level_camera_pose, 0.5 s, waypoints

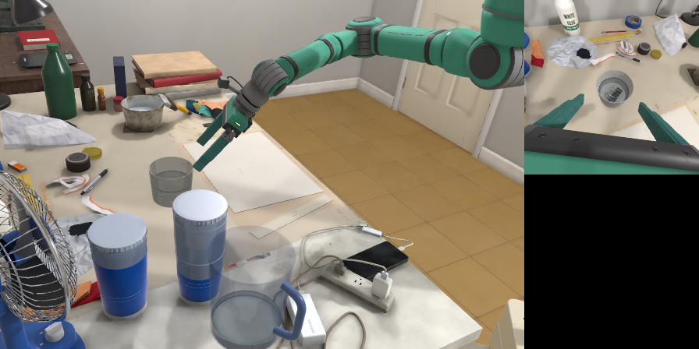R -115 620 1104, -61 79 -3, -4 0 100, 128. Camera 775, 4 52 85, 100 -8 0
R471655526439579497496500600128

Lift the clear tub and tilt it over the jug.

R448684527436577496494500600128
